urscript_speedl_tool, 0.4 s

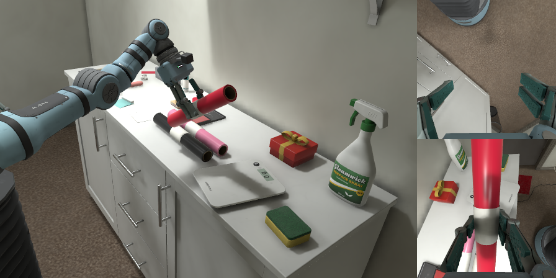R -13 389 866, 53 79 -30, -67 18 -72, 43. L -741 563 1058, 0 100 0, -99 0 15, 120. Camera 570, 2 49 87, 100 -5 0

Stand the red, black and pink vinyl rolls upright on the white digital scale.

speedl(in_tool([0.135, 0.019, 0.027, -0.10, 0.69, -0.09]), a=5) # right
rq_move(185) # right
speedl(in_tool([0.000, 0.000, 0.000, 0.00, 0.00, 0.00]), a=5) # left
rq_move(0) # left
